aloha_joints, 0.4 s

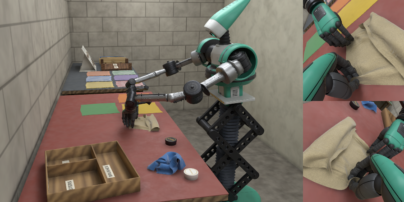R joints 66 30 -72 61 103 -65 -73, 553 -106 14, 0 0 -100, 0 100 0, 0, tips 15 44 122, 21 56 124, 4 55 124, -12 53 122, -28 55 109. L joints 63 11 -53 43 84 -72 -74, 586 45 14, 1 0 -100, -1 100 0, 0, tips 17 -43 122, 21 -57 124, 4 -58 124, -13 -54 122, -28 -56 109. Torso joints 277. Base. Camera 742 1686 641, -16 -95 -28, -99 16 0
[1.100, 0.201, -0.923, 0.751, 1.459, -1.249, -1.296, 0.00, 0.017, -0.043, 0.122, 0.021, -0.057, 0.124, 0.004, -0.058, 0.124, -0.013, -0.054, 0.122, -0.028, -0.056, 0.109, 1.153, 0.523, -1.256, 1.061, 1.793, -1.132, -1.266, 0.00, 0.015, 0.044, 0.122, 0.021, 0.056, 0.124, 0.004, 0.055, 0.124, -0.012, 0.053, 0.122, -0.028, 0.055, 0.109, 0.277, 0.000, 0.000, 0.000]

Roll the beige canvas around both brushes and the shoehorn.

[1.092, 0.209, -0.929, 0.776, 1.448, -1.241, -1.283, 0.00, 0.018, -0.059, 0.114, 0.020, -0.046, 0.120, 0.004, -0.053, 0.122, -0.013, -0.054, 0.122, -0.028, -0.056, 0.109, 1.147, 0.532, -1.255, 1.077, 1.788, -1.120, -1.266, 0.00, 0.017, 0.061, 0.114, 0.020, 0.044, 0.120, 0.004, 0.051, 0.122, -0.012, 0.052, 0.122, -0.028, 0.054, 0.109, 0.277, 0.000, 0.000, 0.000]
